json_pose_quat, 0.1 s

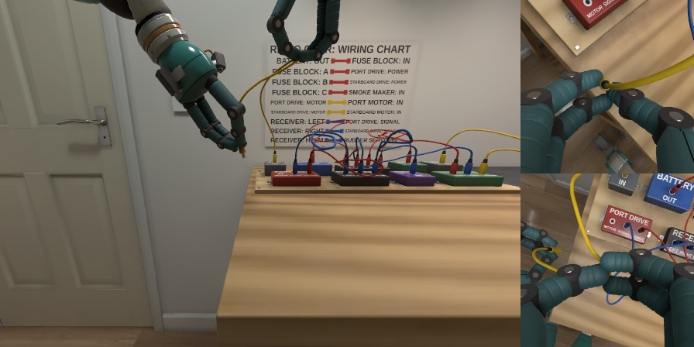R 521 -63 246, 35 13 -93, 36 -93 1, 0, tips 0 -8 129, 12 3 130, -12 3 130. L 492 42 116, 20 -54 -81, -68 -67 28, 0, tips 0 8 145, 12 -12 147, -12 -2 144. Base. Head 0 13. Camera 191 0 125, 98 0 -22, 0 -100 0
{"right": {"position": [0.521, -0.063, 0.246], "rotation": [0.030, -0.965, -0.183, -0.185], "gripper": 0.000, "thumb": [0.000, -0.008, 0.129], "index": [0.012, 0.003, 0.130], "middle": [-0.012, 0.003, 0.130]}, "left": {"position": [0.492, 0.042, 0.116], "rotation": [0.231, 0.893, -0.332, 0.198], "gripper": 0.000, "thumb": [0.000, 0.008, 0.145], "index": [0.012, -0.012, 0.147], "middle": [-0.012, -0.002, 0.144]}, "base": [0.000, 0.000, 0.000], "head": [0.000, 0.219]}

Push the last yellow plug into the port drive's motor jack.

{"right": {"position": [0.526, -0.078, 0.261], "rotation": [0.024, -0.963, -0.202, -0.178], "thumb": [0.000, -0.003, 0.127], "index": [0.012, 0.001, 0.129], "middle": [-0.012, -0.001, 0.129]}, "left": {"position": [0.496, 0.044, 0.149], "rotation": [0.199, 0.906, -0.319, 0.194], "thumb": [0.000, -0.001, 0.141], "index": [0.012, 0.000, 0.142], "middle": [-0.012, 0.000, 0.143]}}
